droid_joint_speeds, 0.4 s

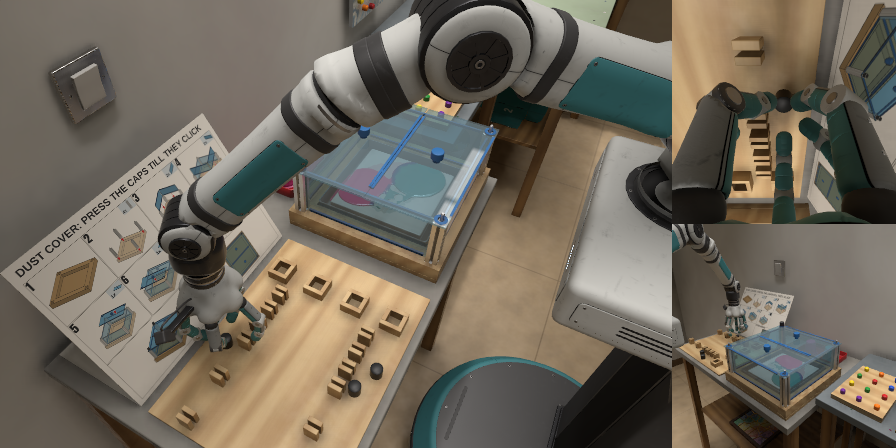R joints -31 63 71 0 45 85, 617 341 51, 0 0 -100, 60 -80 0, 33, tips 0 -25 146, 23 -8 146, 14 19 147, -14 20 146, -55 -18 149. Torso joints 781. Base. Camera 239 626 777, 33 -59 -73, -87 -49 0

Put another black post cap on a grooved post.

[0.00, 0.08, -0.04, 0.00, -0.04, 0.00, 0.79, 0.000, 0.000, 0.000, 0.000, 0.000, 0.000, 0.000, 0.000, 0.000, 0.000, 0.000, 0.000, -0.020, -0.006, -0.003, 0.000, 0.000, 0.000, 0.000]
